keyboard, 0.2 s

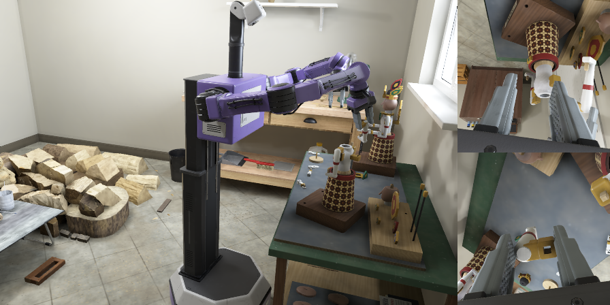R 543 367 1388, 34 93 17, -87 38 -31, 43. L 481 337 1584, -12 80 -59, 93 -11 -35, 37. Base. Camera 750, 1 34 94, 100 -3 0

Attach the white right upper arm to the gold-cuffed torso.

R> a3 f3 s3 k11 q10 j3 x10
